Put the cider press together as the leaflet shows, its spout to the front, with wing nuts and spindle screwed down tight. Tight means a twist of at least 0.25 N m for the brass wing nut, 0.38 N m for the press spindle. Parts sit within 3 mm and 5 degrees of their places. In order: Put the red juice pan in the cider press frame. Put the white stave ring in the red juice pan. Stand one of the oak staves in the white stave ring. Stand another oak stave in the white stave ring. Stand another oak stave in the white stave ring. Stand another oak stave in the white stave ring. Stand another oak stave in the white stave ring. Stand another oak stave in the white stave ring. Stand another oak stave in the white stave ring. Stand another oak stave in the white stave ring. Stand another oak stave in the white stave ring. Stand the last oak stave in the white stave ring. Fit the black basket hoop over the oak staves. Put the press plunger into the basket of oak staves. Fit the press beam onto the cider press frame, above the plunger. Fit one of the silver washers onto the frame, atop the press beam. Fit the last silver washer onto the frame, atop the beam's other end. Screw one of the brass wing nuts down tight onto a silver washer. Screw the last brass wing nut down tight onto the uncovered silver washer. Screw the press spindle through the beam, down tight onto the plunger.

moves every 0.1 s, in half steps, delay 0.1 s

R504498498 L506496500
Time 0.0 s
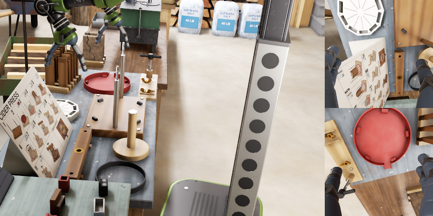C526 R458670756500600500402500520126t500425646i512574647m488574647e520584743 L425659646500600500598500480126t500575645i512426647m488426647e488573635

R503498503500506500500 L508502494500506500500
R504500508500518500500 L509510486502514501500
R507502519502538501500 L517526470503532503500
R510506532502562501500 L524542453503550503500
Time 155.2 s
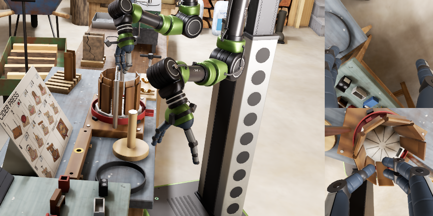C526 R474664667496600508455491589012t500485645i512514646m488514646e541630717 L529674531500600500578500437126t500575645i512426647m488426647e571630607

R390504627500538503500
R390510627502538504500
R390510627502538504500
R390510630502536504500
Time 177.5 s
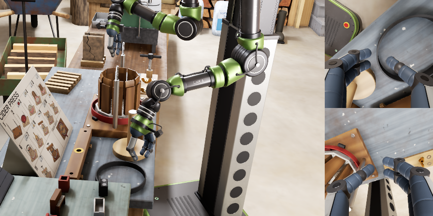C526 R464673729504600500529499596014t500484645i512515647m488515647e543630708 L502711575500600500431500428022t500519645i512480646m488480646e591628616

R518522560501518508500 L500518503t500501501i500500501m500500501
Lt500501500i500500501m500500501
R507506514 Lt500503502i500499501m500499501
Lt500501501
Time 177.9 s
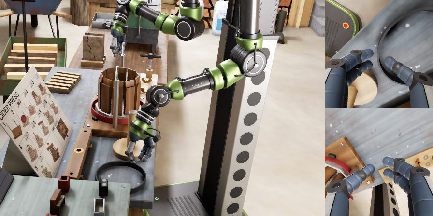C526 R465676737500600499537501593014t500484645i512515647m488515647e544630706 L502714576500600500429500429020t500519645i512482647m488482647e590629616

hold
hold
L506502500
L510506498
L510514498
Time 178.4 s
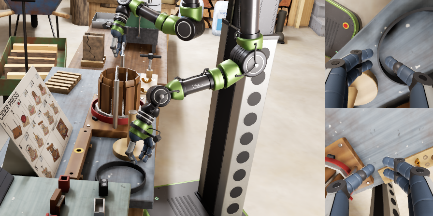C526 R466676737500600500537500593014t500484645i512515647m488515647e544630706 L502714576500600500429500429020t500519646i512482647m488482647e591628616

L507520498
L503526500
L502528501
L500526500
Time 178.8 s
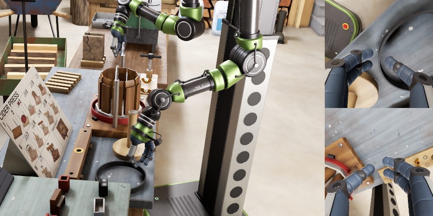C526 R466676737500600500537500593014t500484645i512515647m488515647e544630706 L503718575501600500429500429020t500519646i512482647m488482647e590629616

L500520500
L503512500
hold
hold
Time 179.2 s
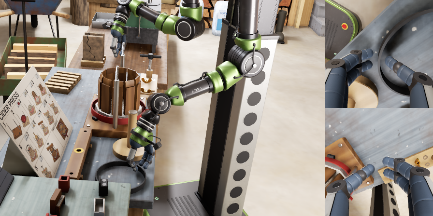C526 R466676737500600500537500593014t500484645i512515647m488515647e544630706 L503720575500600500430500429020t500519646i512482647m488482647e589629615

hold
L502502501t500494500i500506500m500506500
L500504500
Lt500494500i500506500m500506500
Lt500494500i500506500m500506500
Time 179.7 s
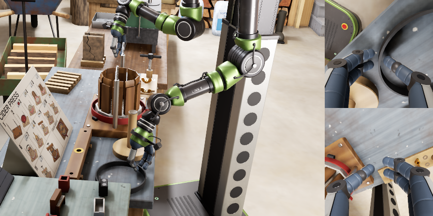C526 R466676737500600500537500593014t500484645i512515647m488515647e544630706 L503721575500600500429500429011t500514646i512486647m488486647e588629615

Lt500494500i500506500m500506500
L503498500t500494500i500506500m500506500
Lt500498499i500502499m500502499
Lt500493496i500505497m500506497
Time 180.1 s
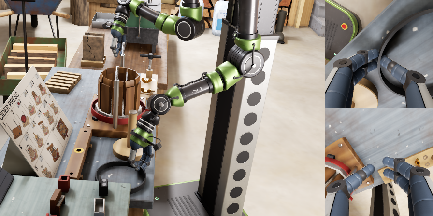C526 R466676737500600500537500593014t500484645i512515647m488515647e544630706 L503721575500600500430500429000t500509646i512492647m488492647e588629615

Lt500484491i500512494m500512494
L502500501496502502500t500476486i500518491m500518491
L504498501488500511500m500518491
L506498502479500519500t500478487
L506496505472500526500
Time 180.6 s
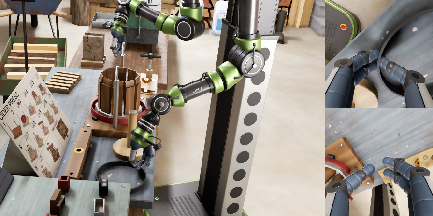C526 R465676737500600500537500593014t500484645i512515647m488515647e544630706 L503721575498600497430496429000t500507644i512494646m488493646e591628616

L505494507469502531500i500517491
L506492508469502534500
L506492508469502534500
L505488507468502535500
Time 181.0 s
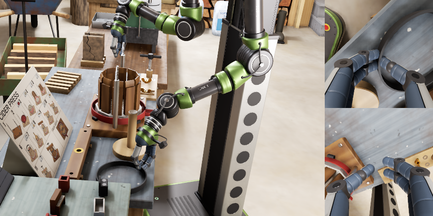C526 R466676737500600500537500593014t500484645i512515647m488515647e544630706 L504721576482596480432473432000t500507645i512494646m488494646e599627615

L503486505469502534500
L499480504477502528500
L499476504
L500474503
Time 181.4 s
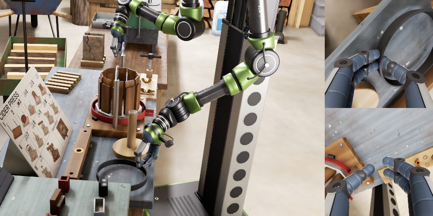C526 R466676737500600500537500593014t500484645i512515647m488515647e544630706 L504719576467588466437452438000t500508645i512494646m488494646e602626612

L500470500
L502460501
L503448503
L512420510499502502500
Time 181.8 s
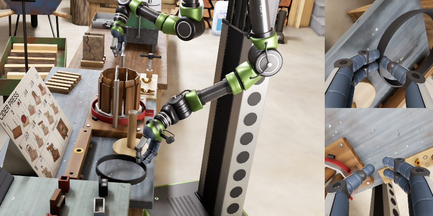C526 R466676737500600500537500593014t500484645i512515647m488515647e544630706 L504714576465587465438451439000t500509645i512494646m488494646e606624612

L522390521499506502500
L534364537500512500500
L544348550500516500500
L551344564501522498500
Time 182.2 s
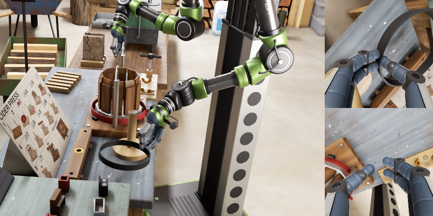C526 R466676737500600500537500593014t500484645i512515647m488515647e544630706 L506699579464587466436451440000t500509645i512494646m488494646e615621610

L553352576501528498500
L549376588501534498500i500516492
L544404597501538498500
L538424600501540498500
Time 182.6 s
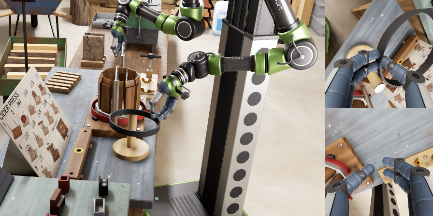C526 R466676737500600500537500593014t500484645i512515647m488515647e544630706 L515675591461588473428453450000t500508645i512494646m488494646e629610595

L536438603500540497500
L533446606501542496500
L531448618501546496500
L532446632502550494500
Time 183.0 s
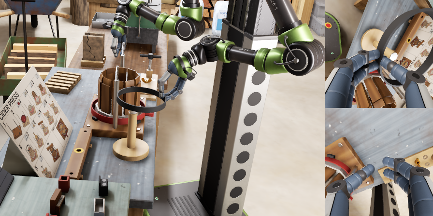C526 R466676736500600500537500593014t500484645i512515647m488515647e544630706 L521663611458589484416455469000t500508645i512494646m488494646e612605558

L525450647504552493500
L513456655504552493500
L487466661502544494500t500476485
L457474663501534498500
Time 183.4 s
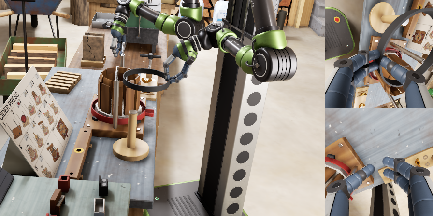C526 R465676736500600500537500593014t500484645i512515647m488515647e544630706 L524656631460591496409459491000t500508645i512494646m488494646e594610554

L421482653
L391490638500508503500
L378508614500498503500
L381528591499494502500
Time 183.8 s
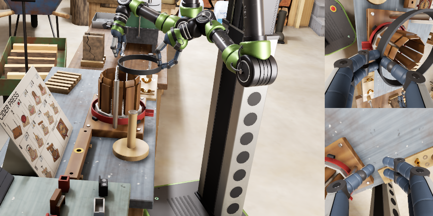C526 R466676737500600500537500593014t500484645i512515647m488515647e544630706 L514653656461592502408461504000t500508645i512494646m488494646e588623577

L409542562499492502500
L443546536
L473536516
L493522505
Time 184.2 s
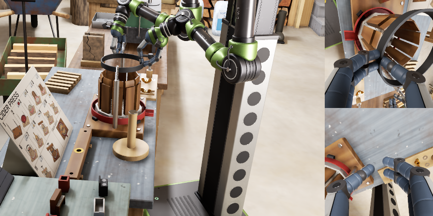C526 R465676737500600500537500593014t500484645i512515647m488515647e544630706 L498659668462592500408462502000t500508645i512494646m488494646e581629597

L500508500
hold
hold
L500502500501500496500
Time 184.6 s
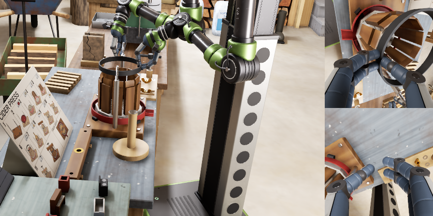C526 R466676737500600500537500593014t500484645i512515647m488515647e544630706 L496662669461592500408461501000t500508645i512494646m488494646e581629597

L498506499502502488500
L498512499502502486500
L498516499502502488500
L500520500501502493500
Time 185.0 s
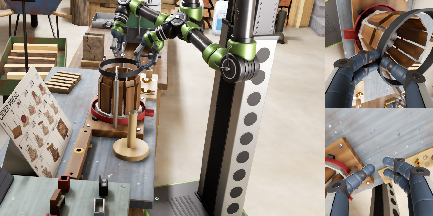C526 R466676737500600500537500593014t500484645i512515647m488515647e544630706 L496664669468595501405468502000t500508645i512494646m488494646e580629599

L503522500t500475485i500515493
L503520500
L501514498
L501508498
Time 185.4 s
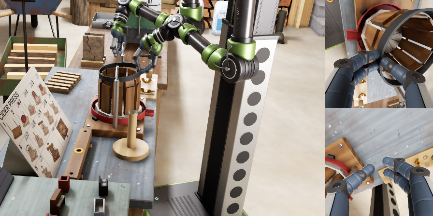C526 R466676737500600500537500593014t500484645i512515647m488515647e544630706 L496668669470596501404470502000t500508645i512494646m488494646e581629599

hold
hold
hold
hold
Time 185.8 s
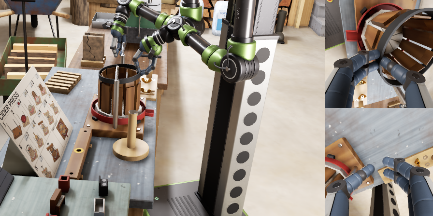C526 R466676737500600500537500593014t500484645i512515647m488515647e544630706 L496669669470596501404470502000t500508645i512494646m488494646e581629599

L503500500
L503504500502500501500
L503508500
L503510500
L503510500
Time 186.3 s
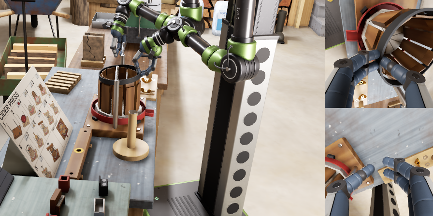C526 R466676737500600500537500593014t500484645i512515647m488515647e544630706 L496670669471596502404471502000t500508645i512494646m488494646e581629599

L503512500500500503500
L503512500
L503512500
L503514500
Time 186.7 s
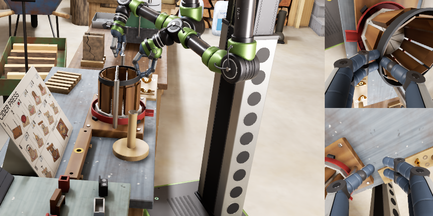C526 R466676737500600500537500593014t500484645i512515647m488515647e544630706 L496671669470595502405470502000t500508645i512494646m488494646e581629599

L503496500
hold
hold
L500498500
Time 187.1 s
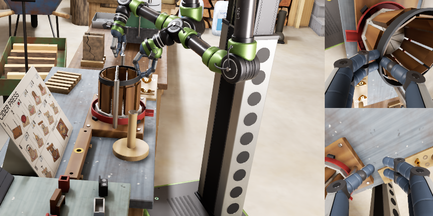C526 R466676737500600500537500593014t500484645i512515647m488515647e544630706 L496671669470595502405470502000t500508645i512494646m488494646e581629599

hold
hold
L503498500500500500500t500486493i500508497m500510496
L501496498t500499500i500501500m500501500
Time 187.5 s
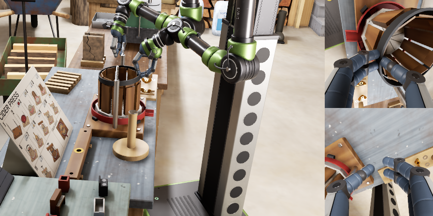C526 R466676737500600500537500593014t500484645i512515647m488515647e544630706 L496671669470595502405470502000t500508645i512494646m488494646e581629599

L501490498t500501500i500499500m500499500
L501484498t500502500i500497500m500497500
L503468500t500503499i500496500m500496500
L503452497t500507500i500493500m500493500
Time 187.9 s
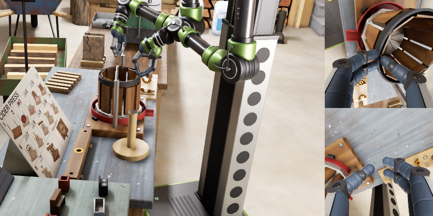C526 R466676737500600500537500593014t500484645i512515647m488515647e544630706 L496670669471596502404471502002t500511646i512491646m488492646e581629599

L501438483501494498500t500515500i500485500m500485500
L498436459500484494500t500517500i500482500m500482500
L495448422501468490500i500486501
L495468388500454484500
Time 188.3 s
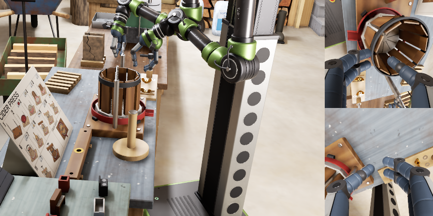C526 R466676737500600500537500593014t500484645i512515647m488515647e544630706 L496660665472596501404472497033t500526646i512476646m488476646e581629599

L493492363503444481500
L493512350504438480500
L493524345504436480500
L493532345506436481500
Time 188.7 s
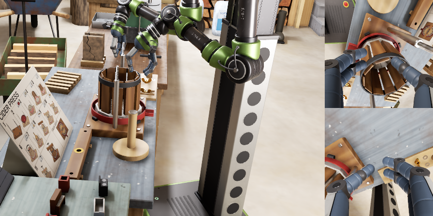C526 R466676737500600500537500593014t500484645i512515647m488515647e544630706 L494659643483598496407483467041t500530645i512472647m488471646e585629599

L491538346507436482500
L493548350510438482500
L494560364510444485500
L497572385508452488500
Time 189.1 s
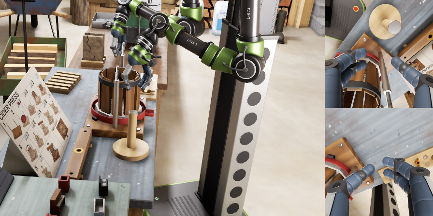C526 R466676737500600500537500593014t500484645i512515647m488515647e544630706 L493666619495600498423495436041t500530645i512472647m488471646e589629603

L498572422504468493500
L501562456501482496500
L503540481
L502520494500496500500
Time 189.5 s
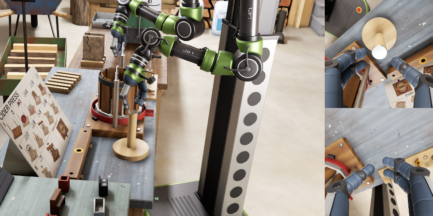C526 R466676737500600500537500593014t500484645i512515647m488515647e544630706 L493677606500600500436500423042t500530645i512472647m488471646e589629607

hold
hold
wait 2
L503504500
L506508500
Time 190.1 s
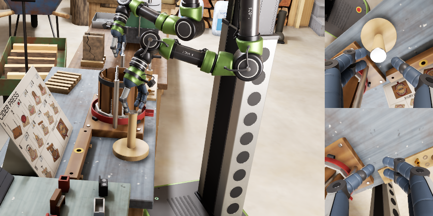C526 R466676737500600500537500593014t500484645i512515647m488515647e544630706 L493678606500600500436500423042t500530645i512472647m488471646e589629607

L506516500
L506522500
L504526501498500499500
L503528500
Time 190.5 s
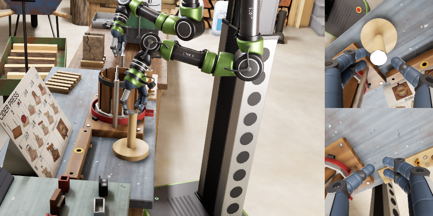C526 R466676737500600500537500593014t500484645i512515647m488515647e544630706 L493681606500600500437500423042t500530645i512472647m488471646e590629607

L503524500
L501516498
L503510500
hold
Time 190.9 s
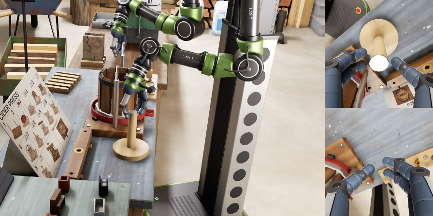C526 R466676737500600500537500593014t500484645i512515647m488515647e544630706 L493685606501600500436500423042t500530645i512472647m488471646e589629607

hold
hold
Lt500496500i500505500m500504500
L500500500t500495500i500506500
Lt500495500m500504500
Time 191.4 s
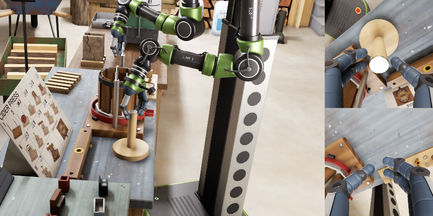C526 R466676737500600500537500593014t500484645i512515647m488515647e544630706 L493685606501600500436500423036t500527645i512475647m488474646e589629607

Lt500495500i500506499m500504500
Lt500495500i500506500m500504500
Lt500495500i500505500m500504500
Lt500501500i500505500m500504500
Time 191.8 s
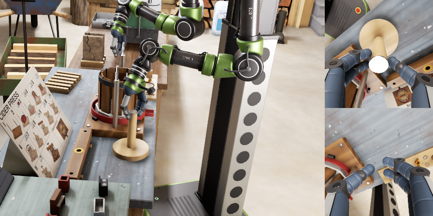C526 R466676737500600500537500593014t500484645i512515647m488515647e544630706 L493685606501600500436500423026t500523646i512480647m488478646e589629607

Li500500499m500504501
Lt500495498i500504498m500502499
Lt500483494i500511496m500508497
Lt500480493i500515495m500513495
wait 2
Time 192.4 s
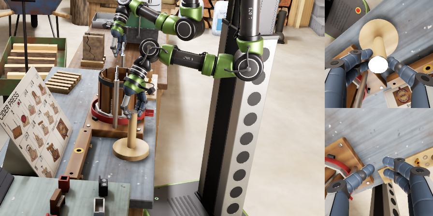C526 R466676737500600500537500593014t500484645i512515647m488515647e544630706 L493685606501600500436500423022t500520645i512482646m488480646e589629607

L502496501i500515495
L503484500
L502464501
L503438505502502501500t500482493i500516494m500514495
L505416512502506501500t500480492i500518493m500516494
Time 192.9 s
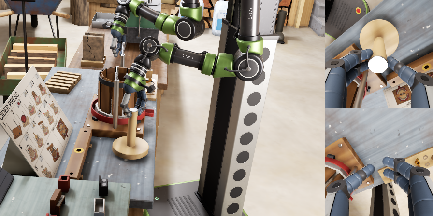C526 R465676737500600500537500593014t500484645i512515647m488515647e544630706 L493681606501600500436500423022t500520645i512482646m488480646e589629607

L513390532500514500500t500478490i500519492m500518493
L521370552500524500500t500477490i500520492m500519493
L529360571501534498500
L531358584503540497500
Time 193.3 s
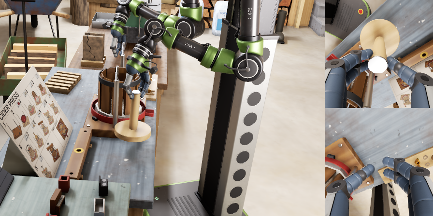C526 R466676737500600500537500593014t500484645i512515647m488515647e544630706 L496662613500600500428500431022t500520644i512482646m488480646e589629605

L530358591503544497500
L528360597503546497500
L522368605504546495500
L508380614505546497500
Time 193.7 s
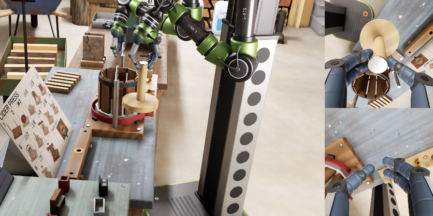C526 R466676737500600500537500593014t500484645i512515647m488515647e544630706 L499642626501600500415501448022t500520644i512482646m488480646e583630605

L481404625507542498500
L453428633507536501500
L422452636504528501500
L402468632500518500500i500516493m500521491
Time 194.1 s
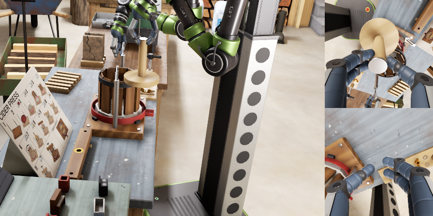C526 R466676737500600500537500593014t500484645i512515647m488515647e544630706 L494626649502600503405503470021t500520644i512485645m488479646e561629618

L395490618498510499500
L403512599500506497500
L431530570500502497500
L458536540
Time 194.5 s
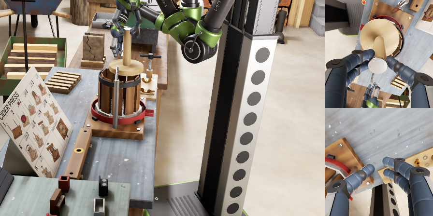C526 R465676737500600500537500593014t500484645i512515647m488515647e544630706 L477627667504600501403504475021t500520644i512485646m488479646e546624630

L483528517
hold
hold
hold
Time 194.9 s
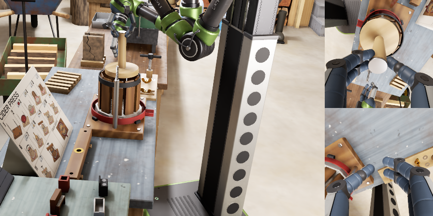C526 R466676737500600500537500593014t500484645i512515647m488515647e544630706 L475631669505600501403505475021t500520644i512485645m488479646e546624630

hold
L500500497500500503500
L500504497502500504500
L500512497503498505500
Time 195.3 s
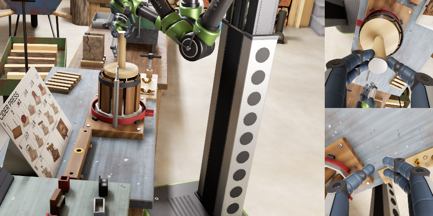C526 R465676737500600500537500593014t500484645i512515647m488515647e544630706 L475631669504600501403504475021t500520644i512485645m488479646e546624630

L500518497
L501526496
L503534497
L501546498
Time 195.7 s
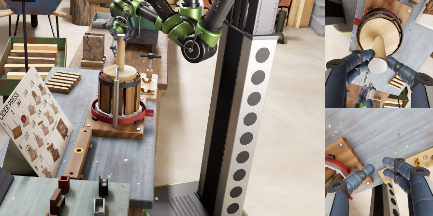C526 R466676737500600500537500593014t500484645i512515647m488515647e544630706 L474636669502600503403503474021t500520644i512485645m488479646e549625628

L503558500
L504568498
L504572498
L504576498
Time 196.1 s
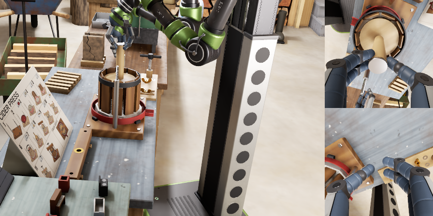C526 R465676737500600500537500593014t500484645i512515647m488515647e544630706 L474647669502600502403503474021t500520644i512485645m488479646e553627625

L501576498
L503576497
L504572498
L504566498
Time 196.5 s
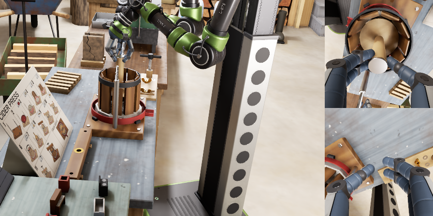C526 R465676737500600500537500593014t500484645i512515647m488515647e544630706 L474660669502600502403503474021t500520644i512485645m488479646e556628622

L504556498
L503544500
L503534500
L503524500
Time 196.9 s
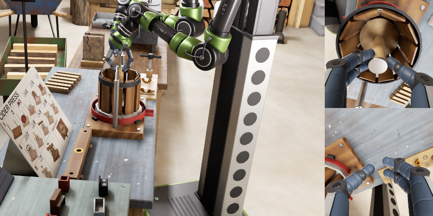C526 R465676737500600500537500593014t500484645i512515647m488515647e544630706 L474668669502600503403503474021t500520644i512485645m488479646e558628621

L503514497
L503508497
hold
L504506498
